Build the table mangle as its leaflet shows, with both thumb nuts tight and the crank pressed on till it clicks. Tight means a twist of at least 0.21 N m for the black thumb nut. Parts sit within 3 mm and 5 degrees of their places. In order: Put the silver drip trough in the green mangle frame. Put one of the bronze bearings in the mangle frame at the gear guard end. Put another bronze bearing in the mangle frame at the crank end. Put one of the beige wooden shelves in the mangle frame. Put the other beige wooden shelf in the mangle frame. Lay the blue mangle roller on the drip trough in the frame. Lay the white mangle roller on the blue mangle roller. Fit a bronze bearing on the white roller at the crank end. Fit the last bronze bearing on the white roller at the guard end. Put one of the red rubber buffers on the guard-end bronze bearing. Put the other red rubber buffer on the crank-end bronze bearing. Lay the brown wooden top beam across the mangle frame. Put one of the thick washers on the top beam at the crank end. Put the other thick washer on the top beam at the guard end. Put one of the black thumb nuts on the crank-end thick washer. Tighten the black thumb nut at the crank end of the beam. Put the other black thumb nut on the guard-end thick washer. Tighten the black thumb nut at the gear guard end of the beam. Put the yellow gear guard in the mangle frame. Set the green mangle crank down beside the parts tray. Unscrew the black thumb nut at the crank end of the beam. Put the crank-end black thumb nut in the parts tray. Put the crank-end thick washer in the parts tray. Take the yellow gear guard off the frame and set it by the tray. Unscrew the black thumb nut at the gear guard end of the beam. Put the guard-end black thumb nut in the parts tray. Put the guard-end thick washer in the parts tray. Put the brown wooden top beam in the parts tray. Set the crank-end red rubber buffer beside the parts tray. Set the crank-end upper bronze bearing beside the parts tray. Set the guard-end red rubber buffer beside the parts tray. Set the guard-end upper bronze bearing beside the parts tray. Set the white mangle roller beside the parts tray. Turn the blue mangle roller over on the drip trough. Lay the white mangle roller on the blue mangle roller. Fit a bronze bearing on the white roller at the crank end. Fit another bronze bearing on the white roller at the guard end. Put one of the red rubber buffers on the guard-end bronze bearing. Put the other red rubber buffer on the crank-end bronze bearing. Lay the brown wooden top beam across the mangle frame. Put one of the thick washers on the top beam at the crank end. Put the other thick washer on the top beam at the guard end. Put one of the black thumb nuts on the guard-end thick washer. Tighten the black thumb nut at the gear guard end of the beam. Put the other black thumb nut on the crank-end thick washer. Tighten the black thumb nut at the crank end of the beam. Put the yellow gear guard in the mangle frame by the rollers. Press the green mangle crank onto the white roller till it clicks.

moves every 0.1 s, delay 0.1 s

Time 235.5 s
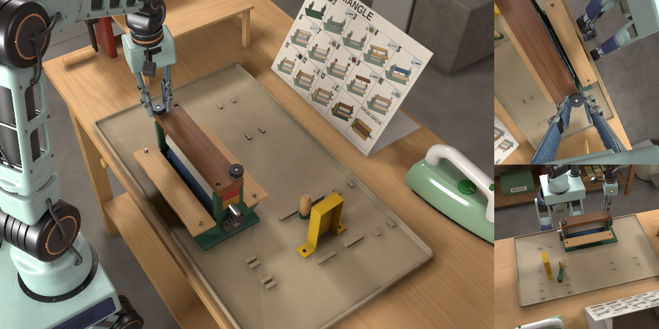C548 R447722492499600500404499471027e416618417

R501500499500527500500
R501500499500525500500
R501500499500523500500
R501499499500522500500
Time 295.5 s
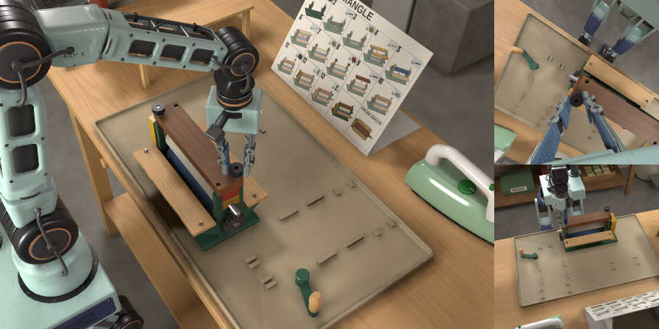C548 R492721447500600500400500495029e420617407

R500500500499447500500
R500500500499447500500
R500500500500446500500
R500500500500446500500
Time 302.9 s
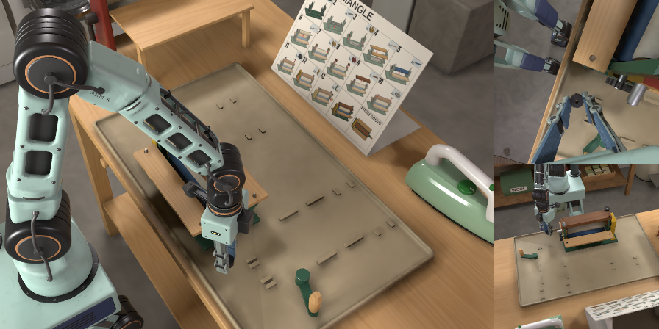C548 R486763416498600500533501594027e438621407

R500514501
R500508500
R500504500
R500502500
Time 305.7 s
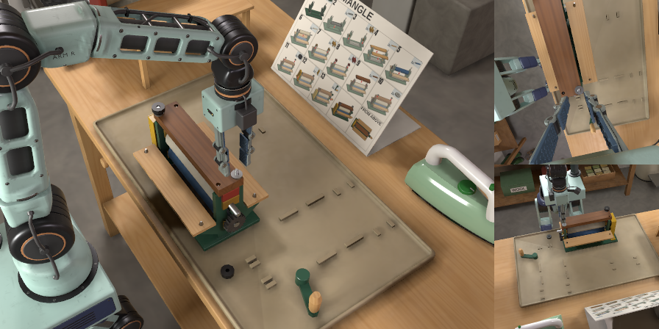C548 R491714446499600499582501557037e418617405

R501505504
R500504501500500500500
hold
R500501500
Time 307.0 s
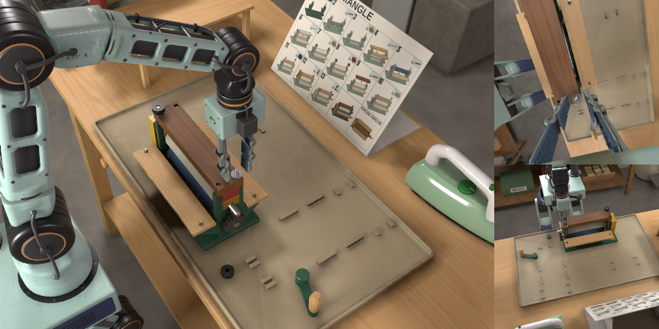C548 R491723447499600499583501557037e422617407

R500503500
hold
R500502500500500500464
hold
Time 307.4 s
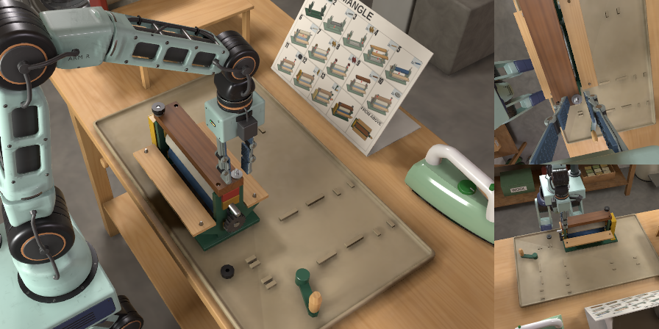C548 R491723447499600499582501557036e422617407

hold
hold
hold
hold
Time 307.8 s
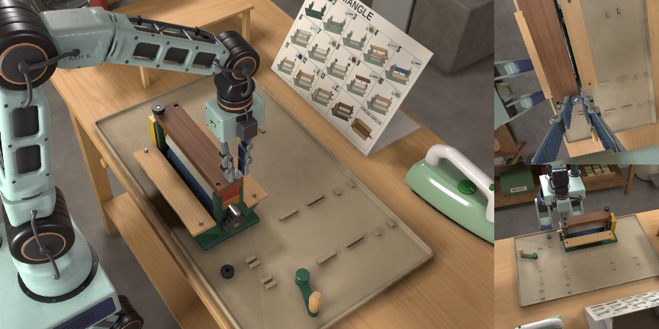C548 R491723447499600499582501557022e422617407

hold
R500497500
R500492500
R500487499
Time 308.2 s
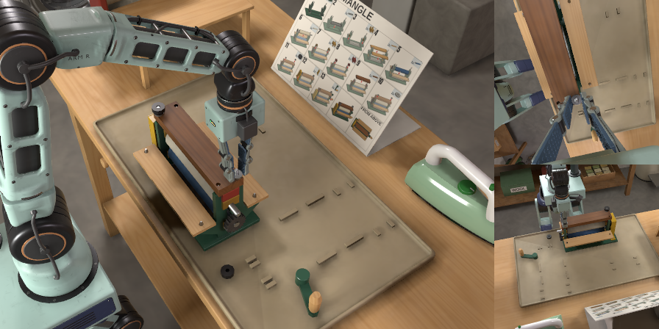C548 R491722447499600499582501557021e421617407

R501485497
R504482489
R508482479
R513495467
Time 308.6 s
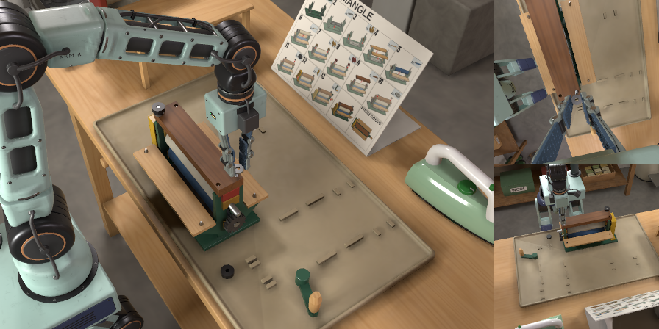C548 R494714440500600500582500557021e418617405

R516513460
R515531462
R511541470
R507548482
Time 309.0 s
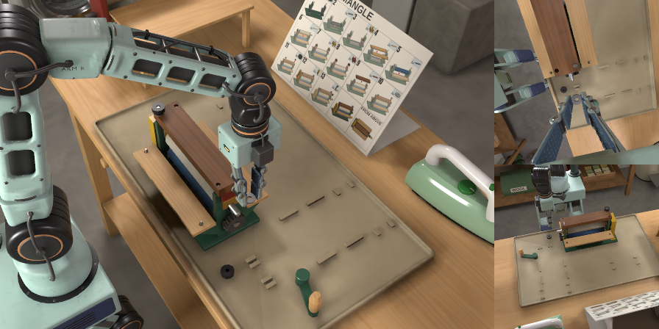C548 R499728426499600500583501556021e423617405

R504552491
R501554497
R500554499
R500551500
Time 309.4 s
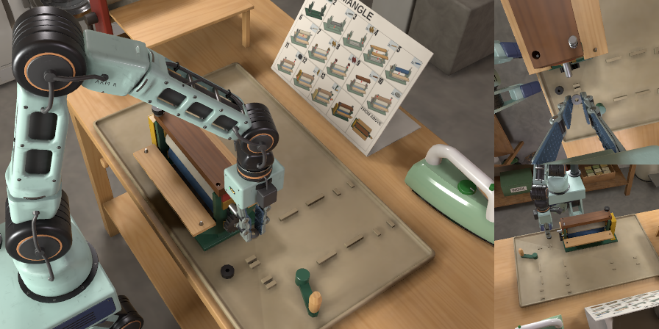C548 R500749424499600499582501557021e436621408

R500547501
R500537501
R499527501
R499517500
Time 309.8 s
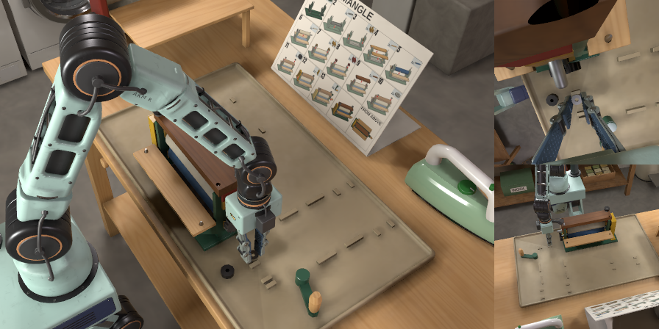C548 R500765424499600499583501556021e448626411

R500509500
R500504500
R500503500
hold
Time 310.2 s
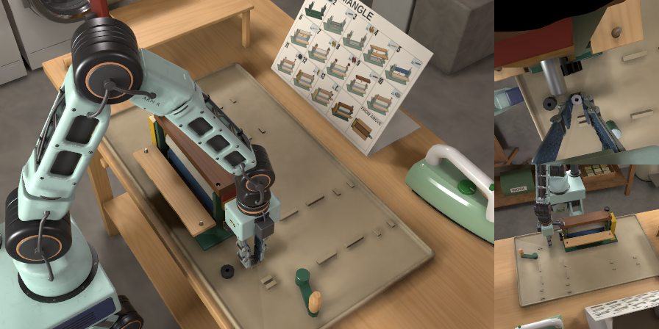C548 R500768424499600500583501556021e450627411

hold
R500500500
hold
hold
hold
R500500500500500500515
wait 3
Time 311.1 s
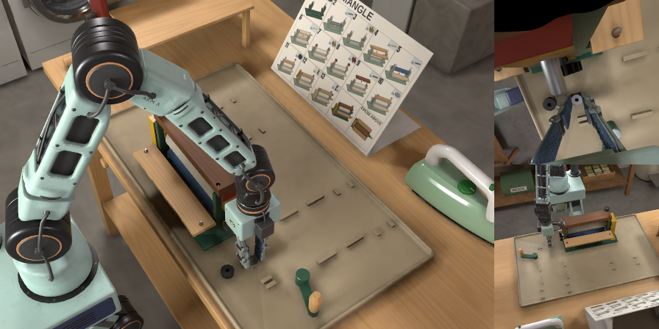C548 R500768424499600500583501556035e450627411

R500497500
R500488500
R500479500501503500500
R500472500501510500500
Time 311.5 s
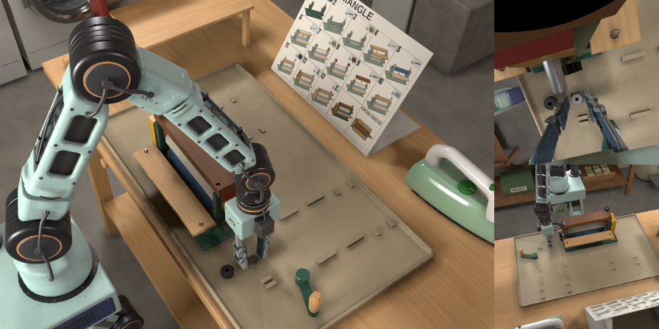C548 R500763424500600500584500555037e446625410

R500469500500516500540
R500466501500518500540
R500466500500518501540
R500466499500519501532
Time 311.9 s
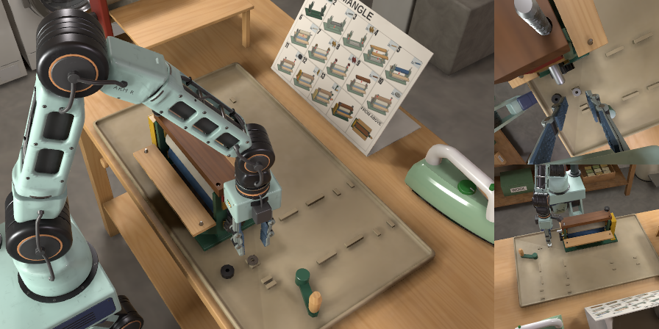C548 R500751424500600500593500536057e435621408

R500466500500519501500
R499467500500518500500
R499467501500518500500
R498466503500519501500
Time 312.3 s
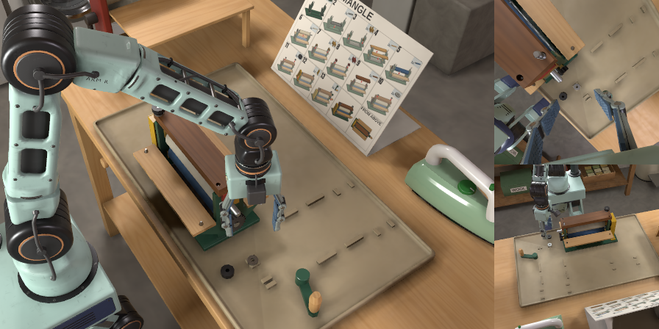C548 R500734424500600500600500504082e426618406

R496468506500518501500
R493470511500518500500
R490472515500518500500
R487475519500519501500
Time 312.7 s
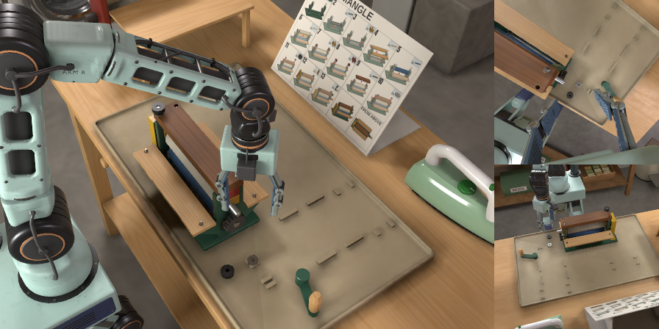C548 R497722428500600500598500480082e419617404

R485479522500519501500
R483484525500518500500
R482487526501518500500
R482489527501519501500
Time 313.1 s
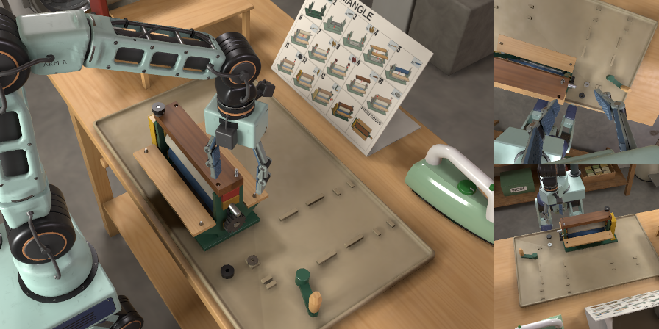C548 R491713437501600500589499454082e413616403

R482490527501519501500
R482490528501518501500
R481490527500518501500
R481490527500519500500
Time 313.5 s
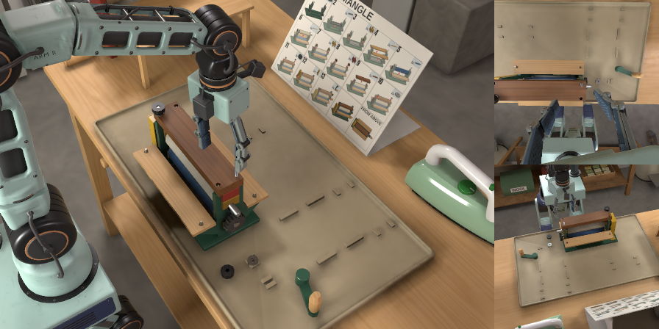C548 R482708451500600500570500428082e411616403

R482490528501519500500
R481490527501518501500
R482490527500518501500
R482490527500519500500
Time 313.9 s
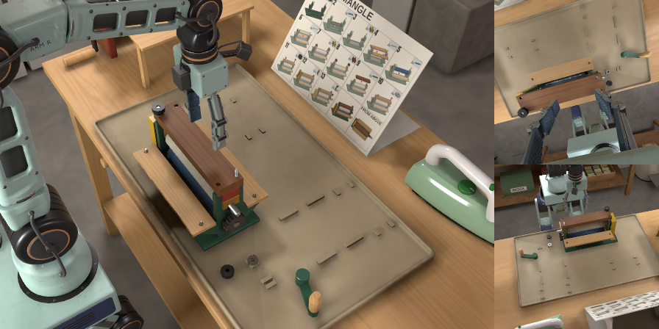C548 R474704462500600500547500412082e410616403

R481491528501519500500
R481490527501518501500
R482490527501518501500
R482490527501518500500
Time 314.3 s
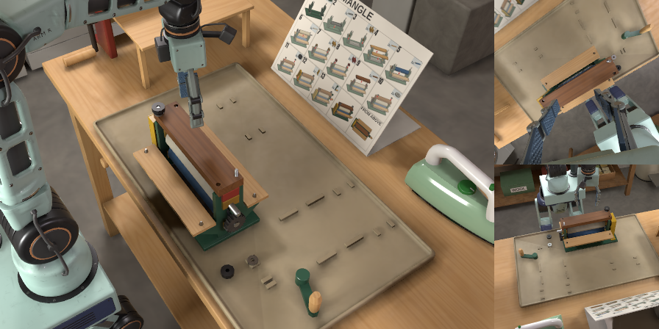C548 R466699474500600500521500402082e412616406

R481490527500519500500
R482490527500519501500
R482491528501519501500
R481492527501518500500
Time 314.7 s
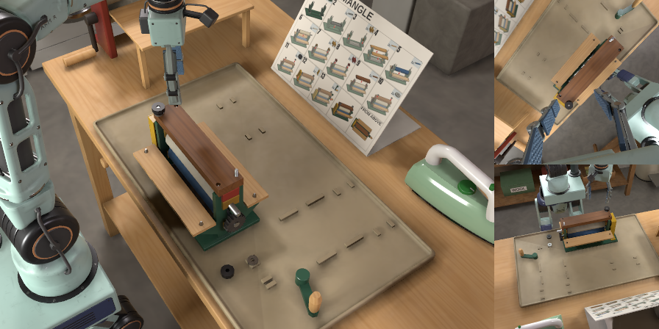C548 R459695485500600499496499400082e415617410

R481495527500518500500
R481502527500518501500
R484511525501519501500
R487520519501519500500
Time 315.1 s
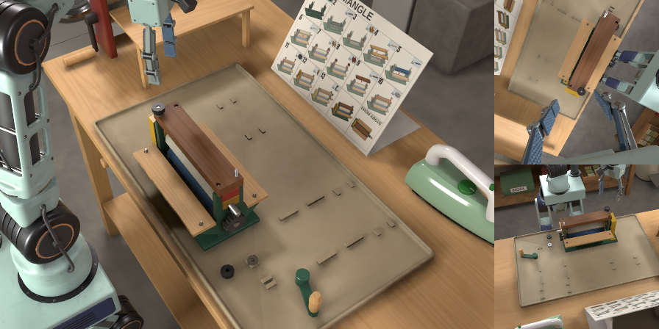C548 R450696498500600499465499406082e418618416

R491528513501519500500
R496533507501519500500
R499534503501518501500
R500533501501518501500
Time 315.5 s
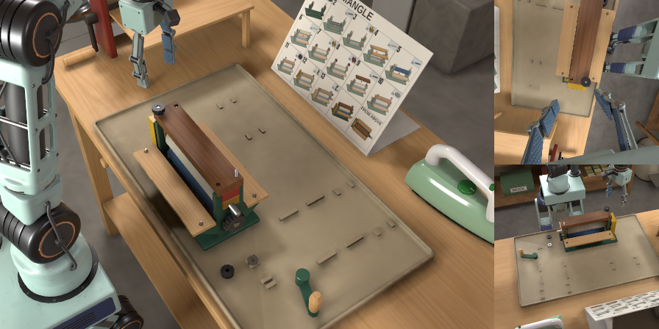C548 R448707501500600499443500418082e420619420

R499533500500518500500
R500531500500517500500
R500527500501514500500
R500520500501511500500
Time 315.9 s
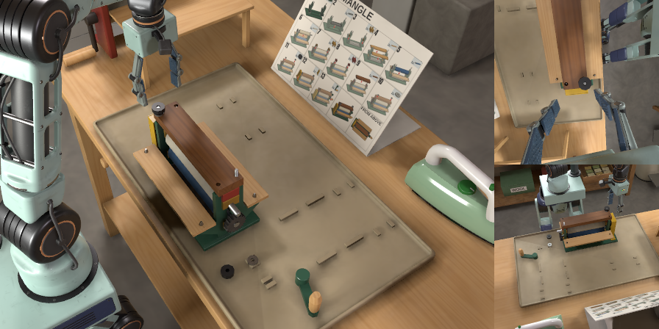C548 R447723501499600500422499437082e423620423

R500514500500508500500
R500510500
R500507500500502500500
R500503499
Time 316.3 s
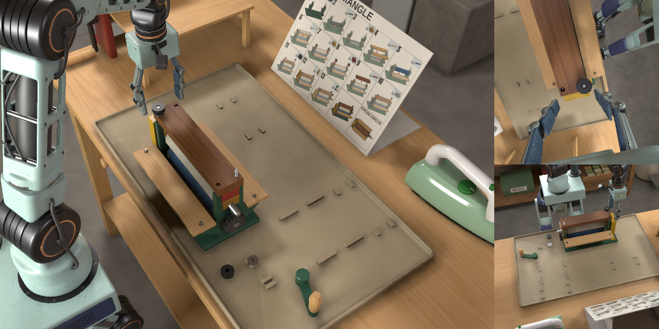C548 R447727501499600499418499443082e423621425

R501502500
R501501500
hold
hold
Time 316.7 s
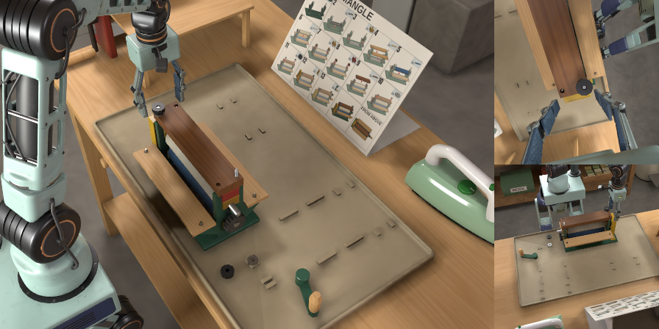C548 R447728501499600500417499444082e424621425

R500508500
R500517500
R500522500500499500500
R500520500
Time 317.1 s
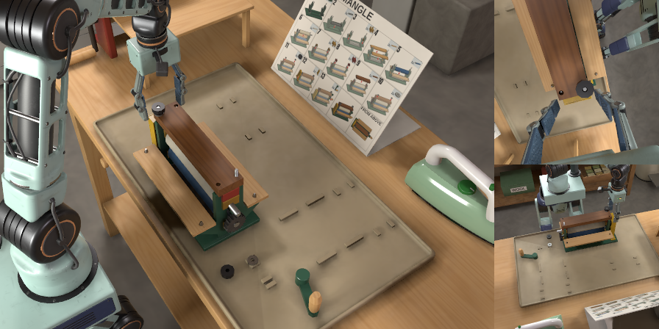C548 R447733501499600500417499444082e425622427

R500515500
R500509500
R500505499500500499500
hold
